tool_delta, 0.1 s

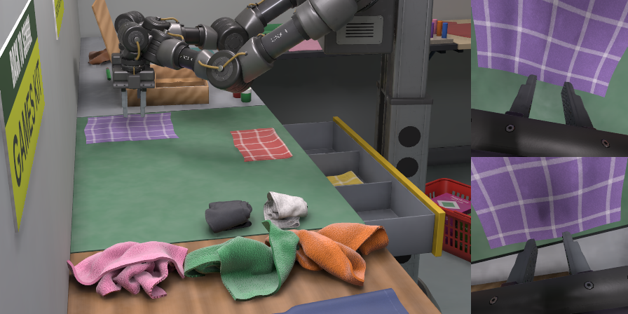R -320 564 2110, -5 100 -1, -98 -5 -18, 36. L -286 564 1915, -5 100 -1, 98 5 17, 36. Base. Camera 1437, 0 34 94, 100 1 0

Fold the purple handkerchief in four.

R500500503 L500499503 B500500500
